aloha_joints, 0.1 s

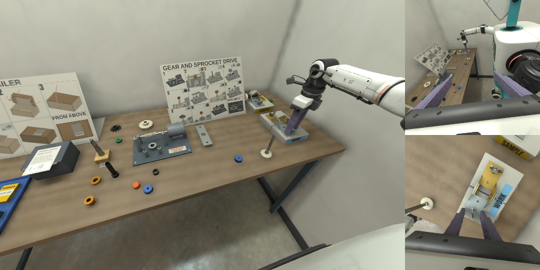R joints 88 60 -93 53 -88 86 -25, 514 -558 923, -1 0 -100, 31 -95 0, 46. L joints 98 120 -62 124 -17 87 -54, 223 280 1244, 22 -86 -45, -97 -24 -2, 128. Torso joints 388. Base. Head -17 43. Camera 149 -24 1362, 69 -22 -69, -30 -95 0
[1.714, 2.087, -1.083, 2.159, -0.291, 1.517, -0.935, 1.00, 1.532, 1.051, -1.624, 0.926, -1.535, 1.496, -0.445, 0.36, 0.388, 0.000, 0.000, 0.000, -0.302, 0.757]

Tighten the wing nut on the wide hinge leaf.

[1.714, 2.086, -1.084, 2.158, -0.292, 1.517, -0.936, 1.00, 1.531, 1.052, -1.618, 0.930, -1.541, 1.498, -0.622, 0.04, 0.388, 0.000, 0.000, 0.000, -0.301, 0.758]
